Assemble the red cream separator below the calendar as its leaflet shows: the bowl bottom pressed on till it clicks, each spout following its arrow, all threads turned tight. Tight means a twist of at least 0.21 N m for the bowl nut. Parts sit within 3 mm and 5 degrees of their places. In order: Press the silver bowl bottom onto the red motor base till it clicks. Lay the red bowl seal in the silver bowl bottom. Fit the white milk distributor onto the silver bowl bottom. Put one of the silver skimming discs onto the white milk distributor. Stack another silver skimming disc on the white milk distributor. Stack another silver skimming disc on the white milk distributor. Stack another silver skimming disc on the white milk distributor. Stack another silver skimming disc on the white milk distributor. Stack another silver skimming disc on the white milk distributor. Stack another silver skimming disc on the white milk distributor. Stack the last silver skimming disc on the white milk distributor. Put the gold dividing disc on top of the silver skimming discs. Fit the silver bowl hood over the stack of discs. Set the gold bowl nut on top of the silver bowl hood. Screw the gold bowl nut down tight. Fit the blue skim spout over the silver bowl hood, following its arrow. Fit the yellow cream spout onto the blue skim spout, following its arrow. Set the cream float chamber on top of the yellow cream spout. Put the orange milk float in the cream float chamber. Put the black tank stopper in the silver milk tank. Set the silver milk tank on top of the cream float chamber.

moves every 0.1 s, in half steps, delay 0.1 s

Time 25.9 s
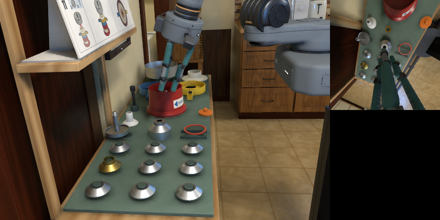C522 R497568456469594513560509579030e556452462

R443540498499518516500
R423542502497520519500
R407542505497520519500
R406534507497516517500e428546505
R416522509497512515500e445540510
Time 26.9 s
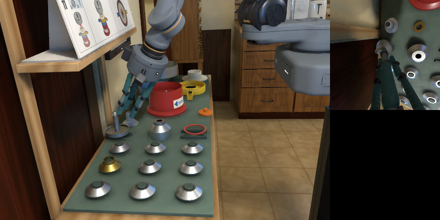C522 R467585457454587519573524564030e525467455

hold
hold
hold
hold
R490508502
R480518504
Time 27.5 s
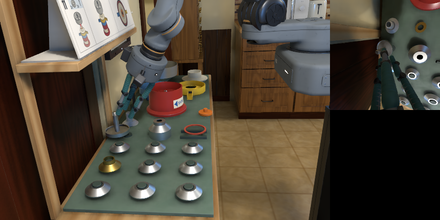C522 R466585457454587519573525564030e525468455

R475530507
R475538509
R481536508e480532512
R485528507e486530515
R489518506e492520512
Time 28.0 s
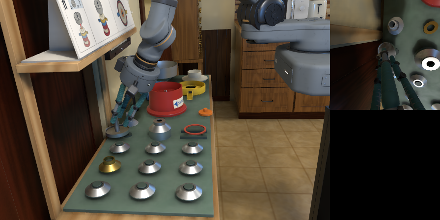C522 R461593459454587519573524564030e518475456

R492512501
R496506499
hold
hold
hold
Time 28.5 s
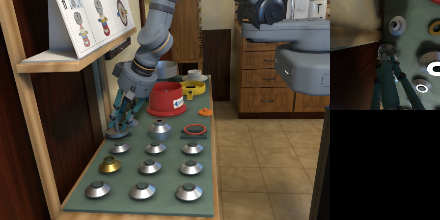C522 R459596460454587519573525564030e517479457

R500500500500500500480
hold
hold
hold
hold
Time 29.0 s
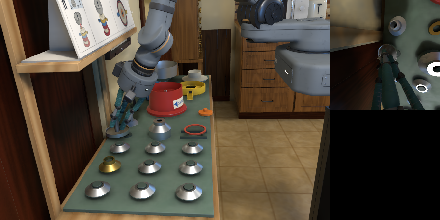C522 R459596460454587519573525564020e517479457

hold
hold
hold
R500494500
R500480500
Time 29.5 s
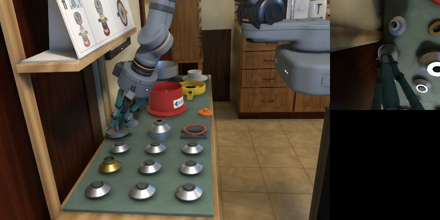C522 R459596460454587519573525564019e517479457

R513468504e528478517
R537468511
R559464532
R566458551e566460561
R567454565500500500500e575464576
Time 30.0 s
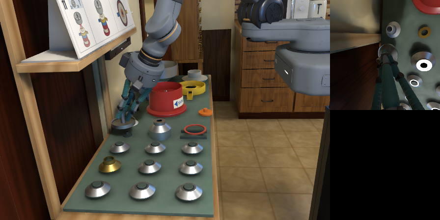C522 R466588463453586519573525564019e525472462

R565452575e575458578
R562454580e571458576
R560456580e571464574
R556458581500502500500e575470574
R555460585e577476573
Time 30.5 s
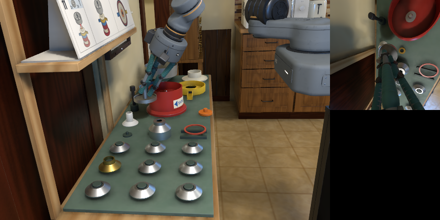C522 R483576482453586519572526564019e545462482

R555466589500500500500e581480572
R553474590e576486567
R545492577e561496554
R533512555500500500500e533506535
R518526529
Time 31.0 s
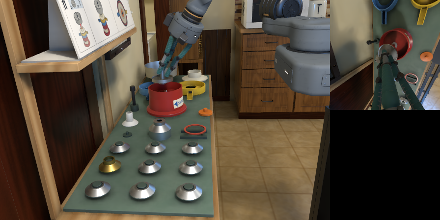C522 R497568505452586519572526564019e565457500

R506530509
R500526502
R500518502
R502510502
R502504500
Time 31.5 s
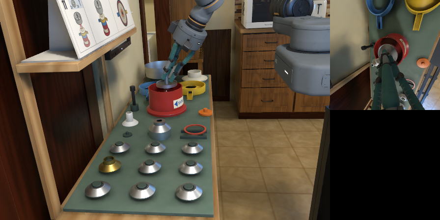C522 R499575509452586519572526564019e565462502

hold
hold
hold
R498500500
R494500499
R489502498500500502500
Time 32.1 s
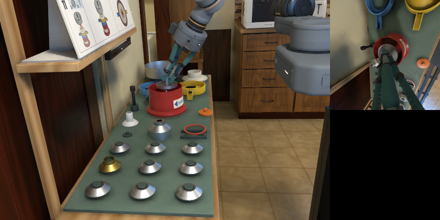C522 R499576509452586519572526564019e565462502

R491506498
R496508499
R500508500e504512499
R500508500e504516499
R500498500e494496501
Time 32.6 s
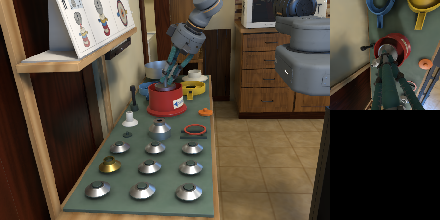C522 R497577509452585520572526564019e564464501

Re492490501
hold
hold
hold
R500500500
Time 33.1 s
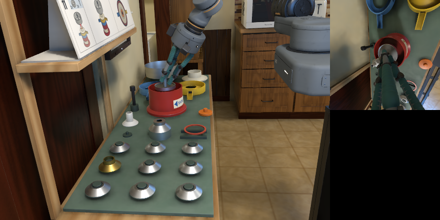C522 R497577508452585519572527564019e564464502

Re508506501
Re516510501
Re518514501
Re522516500
R498498500e524516500
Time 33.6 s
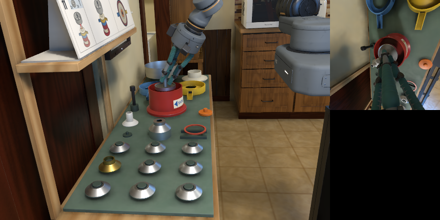C522 R497577509452585519572526564019e566465502

Re524520498
R498498500500496502500
R498502500500482502500
R498504500500470502500
R500504502500464500500
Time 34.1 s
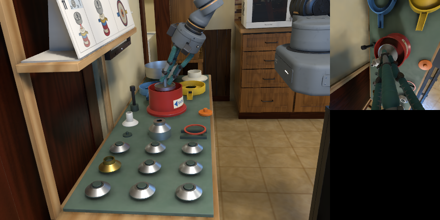C522 R497577508451585517569526568019e571469502

R498504502500464500500
R498504502500464500500
R498504502502464500500
R498504502502466500500
R498502502502466500500
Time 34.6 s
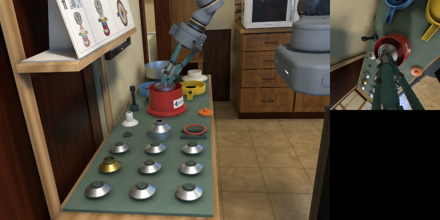C522 R497578509447585499542527587019e574470509

R498498502500464500500
R498498502500464502500
R498500502500464502500
R498500502500464500500
R496500503500466500500
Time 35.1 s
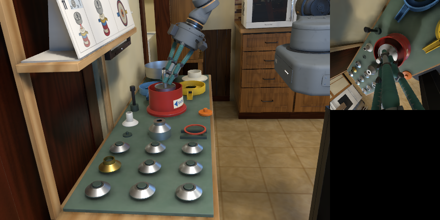C522 R497578509451585482511527596019e572470517

R496500503500466500500
R496502501502464502500
R498502500502466502500e471504522
R498502500500480502500
hold
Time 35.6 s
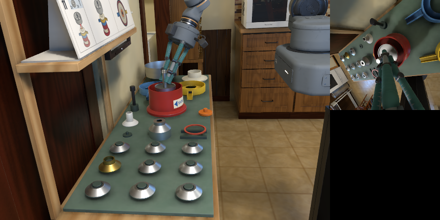C522 R497578510459585467480527594019e566471524

hold
R500502498500512500500
R500502498500522500500
R500500498500528500500
R500498498500526500500
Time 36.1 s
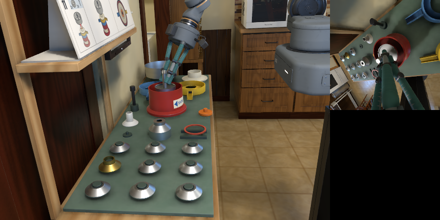C522 R497579510457585470485527595019e566471523

R500504500500516500500
R500512500
R500514500
R500512500
R498518500
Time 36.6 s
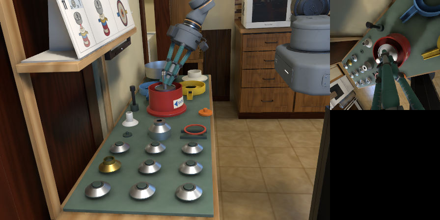C522 R497579510453585475497527596019e568471521

R498522500
R498526500
R498528500
hold
hold
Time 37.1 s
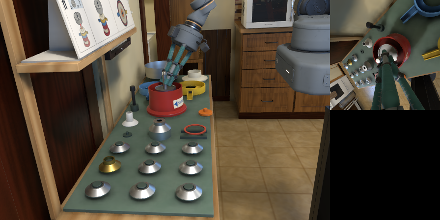C522 R497580510452584475496527596019e568472521

R498518500
R498510500
R498504500
R498498500
hold
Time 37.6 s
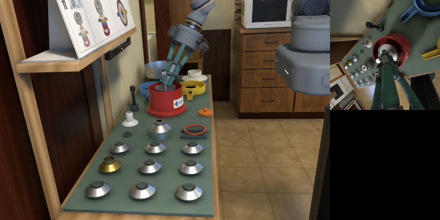C522 R497580510453585475497526596019e568471521

hold
hold
R498502500
R498508500
R498514500
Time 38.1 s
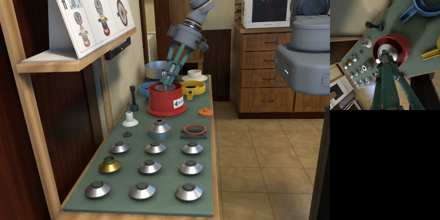C522 R497580510454585475497526596019e568471521

R498520500
R498526500
R498530500
R498534500
hold
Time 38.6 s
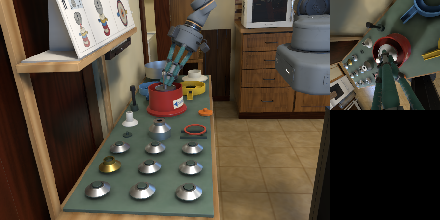C522 R497580510452584475496527596019e568472521

hold
hold
hold
R498518500
R498510500
R498504500
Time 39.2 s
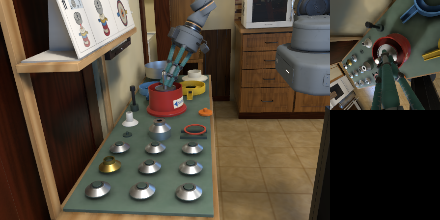C522 R497581510452584475496527596019e568472521

R498498500
hold
hold
R498496500
hold
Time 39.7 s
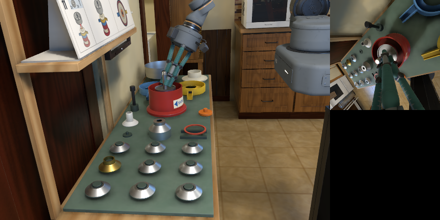C522 R497581510454585475497526596019e567471521

R498502500
R498510500
R498518500
R498526500
R498530500
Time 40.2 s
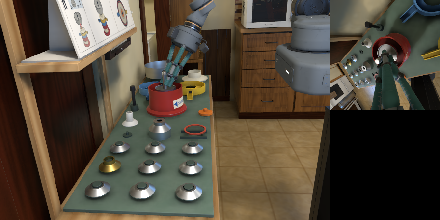C522 R497581510453585475496527596019e567472521

R498534500
hold
hold
R498522498
R498510498
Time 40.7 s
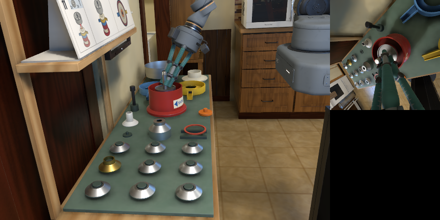C522 R497581510452584475496527596019e568473521

R498504498
R498498498
hold
R498496500
hold
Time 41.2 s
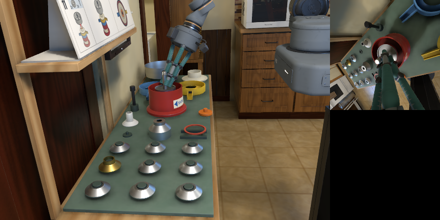C522 R497581510454585475497526596019e567471521

hold
R500500500
hold
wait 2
R500500500500500500510
hold
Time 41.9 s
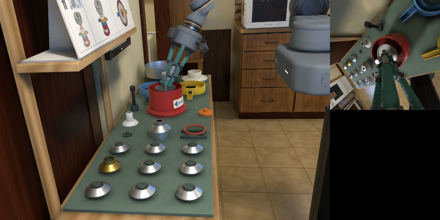C522 R497581510454585475497526596019e567471521

hold
hold
hold
hold
hold
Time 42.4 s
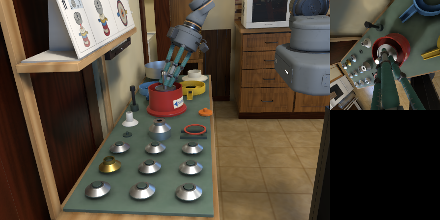C522 R497581510454585475497526596028e567471521

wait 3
R500498500
R505484503
R514468508e474442505
R527448513e490426502
R532442508
R534458488504498499500
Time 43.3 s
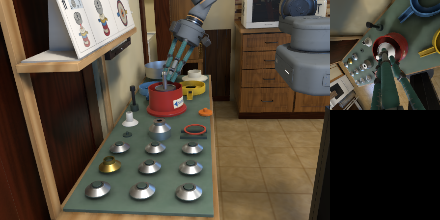C522 R500574512453585475497526596029e567462522

R536482463508494501500
R528508434516488501500
R520530413522482498500
R525540404525478493500
R527540405524478487500
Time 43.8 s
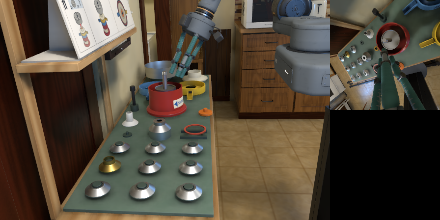C522 R508571500455587481489515598029e573457512

R523536416519480482500
R515536430516484479500
R511534439514486479500
R511526449511488482500
R510518464507492484500
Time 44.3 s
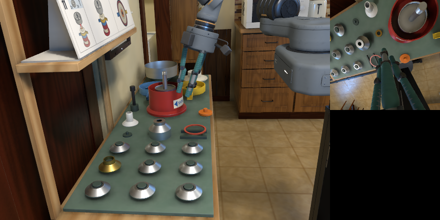C522 R514581479472595492473500596029e560457495

R508514468506494487500e462504458
R507514470506494487500e473510464
R511514463505492485500
R512514455505492483500
R512522453505492481500e466518460
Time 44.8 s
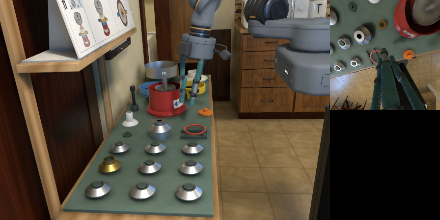C522 R516585471484599496468499595029e549458484

R513528449506492479500e465530456
R512532455505492483500
R507530472502496491500
R502524487499498496500
R500516498
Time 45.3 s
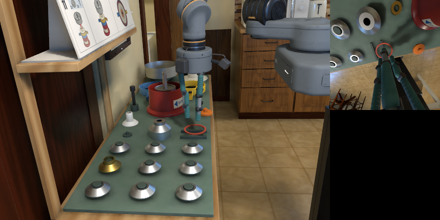C522 R519592460500600501462499592029e540464473

R500508500
hold
R500500500
hold
R500500502500500500493
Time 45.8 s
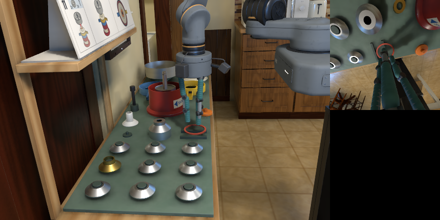C522 R519595459500600500461500592029e538466472

R500508502
R500518502
R500526500
R500526500
R500522500
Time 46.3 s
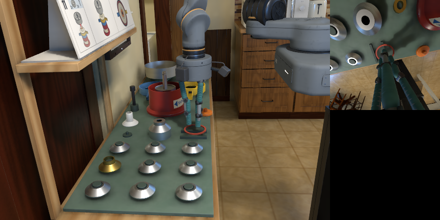C522 R519598460500600500461500592022e536468471

R500516500
R500510502
hold
R500500500
hold
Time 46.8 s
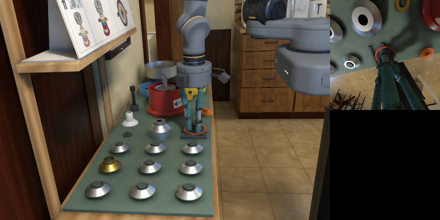C522 R519602460500600500461500592022e533471469

R500500500500500500512
hold
hold
hold
hold
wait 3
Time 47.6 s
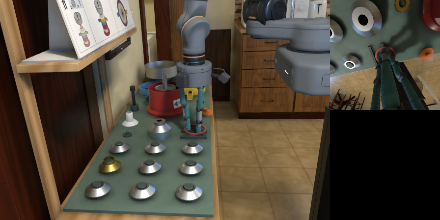C522 R519602460500600500461500592033e533471469

hold
R500490500
R500476500
R496456509
R489438527
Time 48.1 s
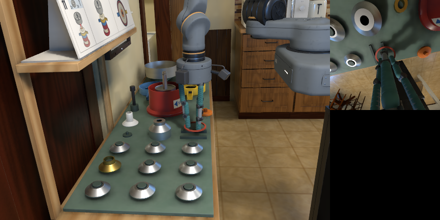C522 R519598460500600500461500592033e535469470

R478430547
R470428567
R464430578
R461434585
R459438587
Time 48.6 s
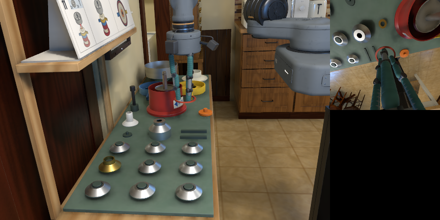C522 R512579475500600499461501592033e545459486

R458442591
R458446591
R458448593
R460456589502500502500
R464466580
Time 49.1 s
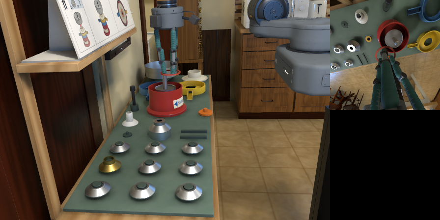C522 R500564499500600499461501592033e550457499

R474484556
R485506529
R494520511
R498518502
R500510500
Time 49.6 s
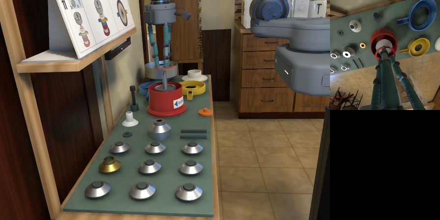C522 R496564509500600499461500592033e547459504

hold
hold
R500502500
R502508500502500500500
R502514498502500498500
R502516498
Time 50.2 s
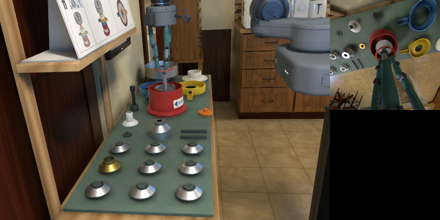C522 R496565509500600500461500592033e546460504

R500518500
R500528500
R502542500
R500546500
R500542500
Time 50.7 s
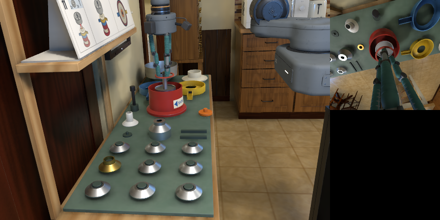C522 R496572509501600501461500592033e542462504

R500534500
R500528500
R500522500
R500516500
R500510500
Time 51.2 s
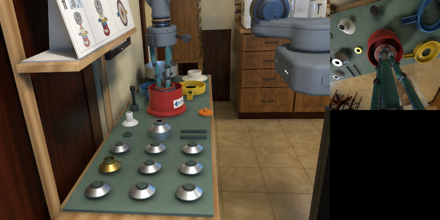C522 R496581509501600501461500592033e537466505

R500506500
R500504500
hold
hold
hold
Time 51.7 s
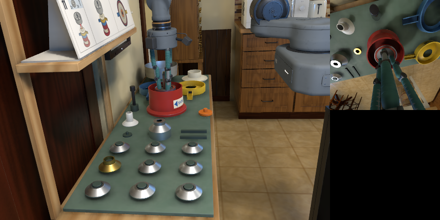C522 R496583509501600501461500592033e536466505

R500500500500500500490
hold
hold
hold
R500492500
R500480500
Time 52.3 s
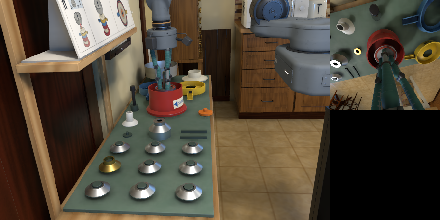C522 R496583509501600501461500592024e536466505

R500462500
R500444500
R500436500
R500438500
R500456500
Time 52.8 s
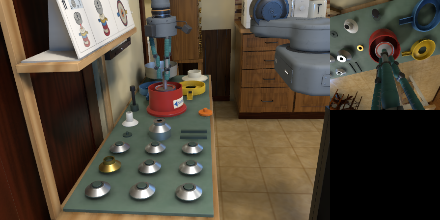C522 R496572509500600500461500592024e543462504

R500480500
hold
hold
hold
R511496494500506502520
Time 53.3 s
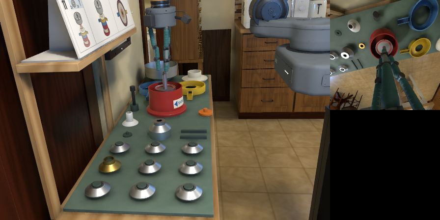C522 R496566509501600501461500592024e545460504

R519494482501512504500
R522506463500522510500
R516524444499534514500
R503544430497546519500e509496472
R487554429496554523500e489502463
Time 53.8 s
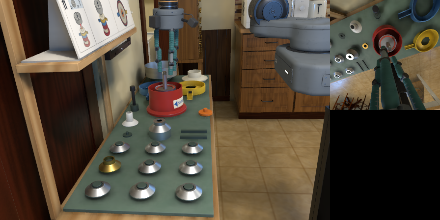C522 R500568502494600501477497597044e551457500

R480546445496550521500
R477532462493538516500
R476528472492532514500
R475526476494530513500
R467526476493532516500e477522486
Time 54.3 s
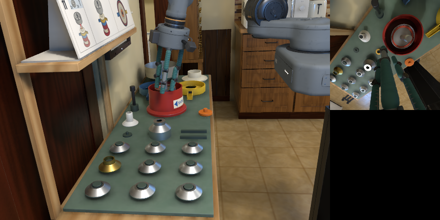C522 R495579488478597503517501598044e545458492

R453528476489536516500e488536502
R446526482487540519500
R441522487489538518500
R433516492489532516500
R438512497490524514500
